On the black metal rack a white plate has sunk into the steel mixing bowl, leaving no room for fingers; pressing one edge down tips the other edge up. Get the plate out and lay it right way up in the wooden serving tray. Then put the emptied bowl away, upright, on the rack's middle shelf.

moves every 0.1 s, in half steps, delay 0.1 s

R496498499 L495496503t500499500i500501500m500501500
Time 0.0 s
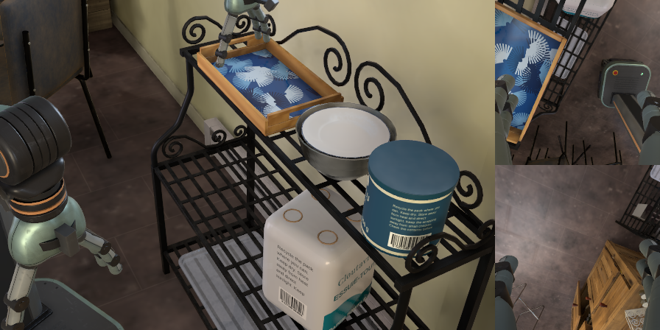C538 R445651378500600500560500580127t500425646i512574647m488574647e384616424 L498662559500600500440500420126t500575645i512426647m488426647e454578621

L502496501500500497500t500491500i500509500m500509500e487544507
R497498500 L512496494497500495500t500488500i500512500m500512500
L519498489495500493500t500489500i500511500m500511500
L531498484493500492500t500491500i500511500m500511500
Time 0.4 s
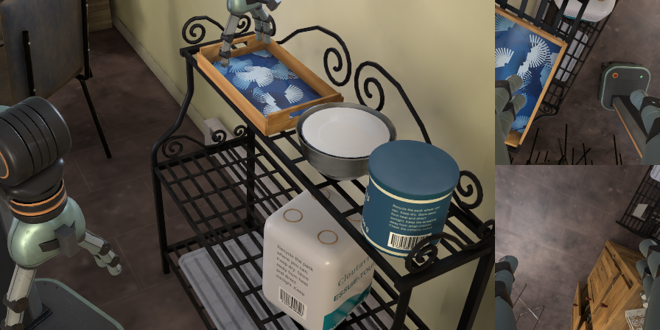C538 R445652378500600500560500580127t500425646i512574647m488574647e384615424 L500662558502600498440500420113t500566646i512436647m488436647e452587622

L547498476492500488500t500493500i500511500m500511500
L560500466490500484500t500494500i500511500m500511500
L562500465490500484500t500494500i500511500m500511500
L562500465490500484500t500494500i500511500m500511500
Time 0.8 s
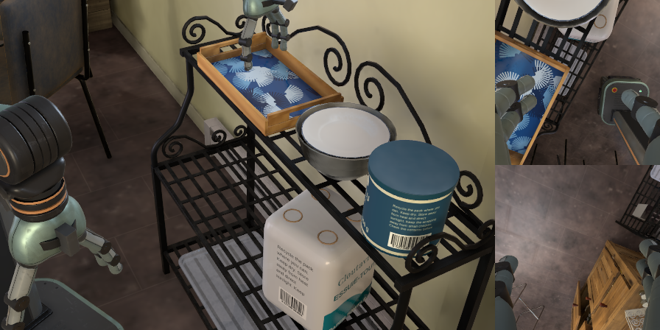C538 R445651378500600500560500580127t500425646i512574647m488574647e384615424 L512662552510599492440499420092t500557646i512448647m488448647e450608615

L562500468488500483500t500493500i500511500m500511500
L563500466488500483500t500492500i500511500m500511500
L563500466488500483500t500491500i500512500m500512500
L563500466488500483500t500491500i500512500m500512500
